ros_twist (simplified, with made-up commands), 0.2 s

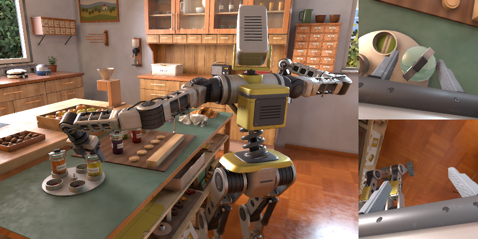R 295 -360 227, 0 0 -100, 0 -100 0, 110. L 79 662 98, 43 -31 -85, -58 -81 0, 72. Base. Camera -998 619 555, 92 -27 -28, -28 -96 1

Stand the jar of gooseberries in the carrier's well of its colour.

right_twist: {linear: {x: 0.000, y: 0.000, z: 0.000}, angular: {x: 0.00, y: 0.00, z: 0.00}}
right_gripper: {position: 0.110}
left_twist: {linear: {x: 0.001, y: 0.000, z: 0.105}, angular: {x: 0.00, y: 0.00, z: 0.00}}
left_gripper: {position: 0.072}
cmd_vel: {linear: {x: 0.000, y: 0.000}, angular: {z: 0.00}}
